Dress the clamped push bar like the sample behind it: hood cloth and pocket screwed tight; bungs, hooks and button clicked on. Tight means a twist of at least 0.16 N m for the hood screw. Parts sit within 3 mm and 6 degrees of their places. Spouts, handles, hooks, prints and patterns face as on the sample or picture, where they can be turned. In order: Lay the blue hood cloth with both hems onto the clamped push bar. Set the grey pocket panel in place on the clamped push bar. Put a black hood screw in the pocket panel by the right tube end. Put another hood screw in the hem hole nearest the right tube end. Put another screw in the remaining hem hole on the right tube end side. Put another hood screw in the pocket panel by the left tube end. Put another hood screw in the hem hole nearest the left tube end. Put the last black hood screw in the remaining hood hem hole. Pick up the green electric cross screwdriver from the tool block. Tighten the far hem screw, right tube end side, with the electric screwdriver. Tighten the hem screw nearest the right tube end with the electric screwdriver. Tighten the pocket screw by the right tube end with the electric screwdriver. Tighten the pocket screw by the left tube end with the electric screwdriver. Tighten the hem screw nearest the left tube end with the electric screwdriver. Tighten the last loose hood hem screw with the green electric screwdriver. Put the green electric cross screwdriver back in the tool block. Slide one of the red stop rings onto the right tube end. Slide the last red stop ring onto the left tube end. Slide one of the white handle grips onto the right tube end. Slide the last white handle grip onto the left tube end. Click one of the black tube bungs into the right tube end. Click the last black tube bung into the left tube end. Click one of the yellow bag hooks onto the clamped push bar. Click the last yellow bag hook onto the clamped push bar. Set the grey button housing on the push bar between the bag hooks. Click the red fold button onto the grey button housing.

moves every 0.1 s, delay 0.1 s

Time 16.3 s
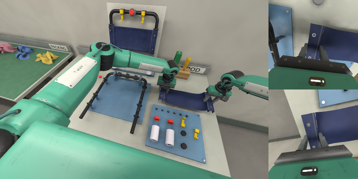C551 R622646342501600500404501528040e653553261 L549645363500600501596500472040e461562348 E515551

R464466492 L465468491
R464468492 L465469492
R462470494 L463471493
R458473497 L459474495
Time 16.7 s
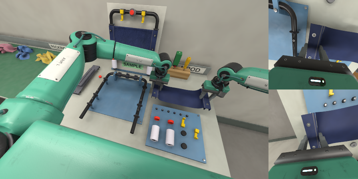C551 R609634339501600500404501528040e652548261 L537634360500600501596500472040e449555350 E515551

R456478500501500501500e489489518 L456479499e457485498
R454483502e486489522 L455484502
R454488505 L455489504
R454493507500499502500 L454494506
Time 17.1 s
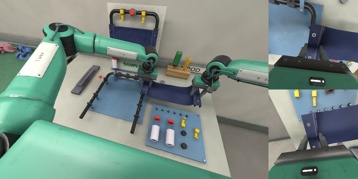C551 R590626340502600500404501528040e648543269 L518626360500600500596500472040e431548350 E515551

R453496508 L454496508
R452497509 L454497508
R453496509e474499530 L454498508
R453496508e472497529 L455498508
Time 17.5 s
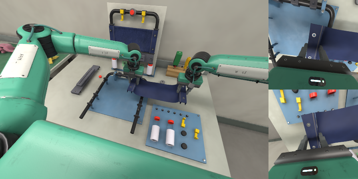C551 R568624344501600500404501527040e635542285 L495625364500600500596500472040e407547344 E515551

R454497508e472499527 L455497508
R454497509 L455497508500499499500
R453497510 L456497507
R450497510 L458498507e469500481
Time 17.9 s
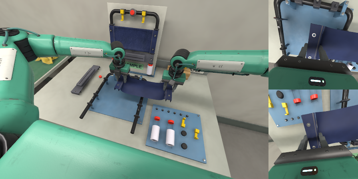C551 R550624348501600500404501527040e625541295 L478624368500600500596500473040e395548338 E515551

R448497510 L461498506
R446497511 L465497505
R445497511e455503523 L466497505
R446497510 L466497505
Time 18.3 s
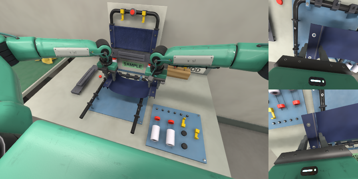C551 R527623353502600499404502527040e607542306 L460623371500600500596500473040e382548329 E515551

R451503509 L469503504
R460515508 L478515503
R473522506 L490521501
R487521503 L501521499
